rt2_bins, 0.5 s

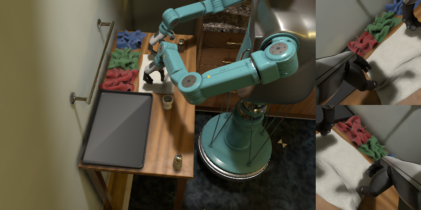R 530 -150 60, -25 -2 -97, 96 8 -26, 42, tips 15 19 124, 21 75 125, 4 76 125. L 513 47 60, -25 -2 -97, -96 -9 26, 40, tips 15 -19 125, 21 -74 126, 4 -75 125. Base. Camera 343 957 1107, 10 -58 -81, -98 -18 0

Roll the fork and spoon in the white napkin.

0 154 130 132 132 83 128 139 128 128 128 128 128 128 128 128 128 154 131 132 133 83 126 140 128 128 128 128 128 128 128 128 128 128 128 128
